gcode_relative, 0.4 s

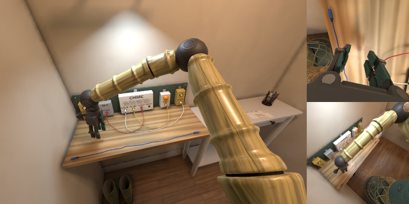R 684 166 98, 3 8 -100, 92 -40 0, 50. Camera 136 -23 638, 80 -21 -57, -25 -97 0

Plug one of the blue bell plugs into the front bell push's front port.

G91 G1 X-54.6 Y72.5 Z-17.3 A0.2 B0.0 C19.9 S49.7
